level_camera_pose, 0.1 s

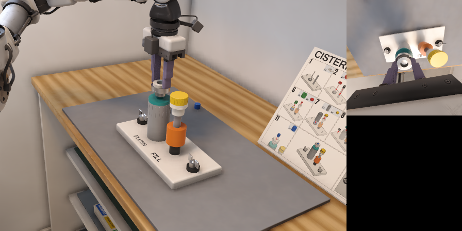R -3 402 936, -1 100 0, 60 0 -80, 35. Base. Camera 595, 3 47 88, 100 -7 0
R499600484499600500560500420035 B500500500

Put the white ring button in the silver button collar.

R499600484500600500560500420050
